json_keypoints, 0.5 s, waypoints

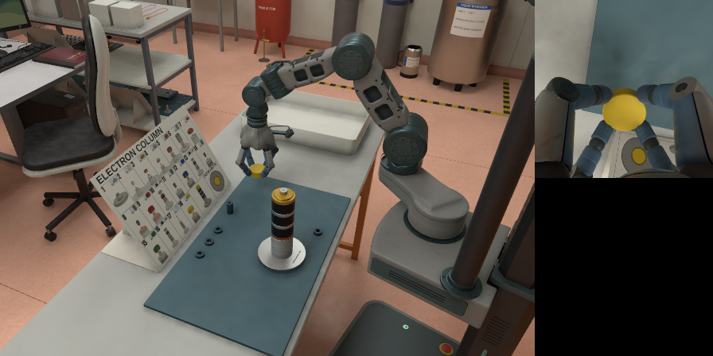R 603 59 90, 1 0 -100, 28 96 0, 47, tips 0 -33 157, 34 0 157, 0 33 157, -32 0 157. Camera -106 949 890, 48 -64 -59, -80 -60 0
{"arm": {"points": [602.1, 58.8, 210.1, 593.3, 26.9, 90.0, 612.1, 91.0, 90.2], "thumb": [0.0, -32.6, 156.5], "index": [33.5, 0.0, 156.6], "middle": [0.0, 33.2, 157.1], "ring": [-32.4, 0.0, 156.8]}}

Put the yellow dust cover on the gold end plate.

{"arm": {"points": [482.0, 161.2, 342.3, 474.7, 136.3, 222.2, 489.4, 186.1, 222.3], "thumb": [0.0, -21.5, 152.3], "index": [16.5, 0.0, 150.0], "middle": [0.0, 15.1, 149.7], "ring": [-15.4, 0.0, 149.4]}}
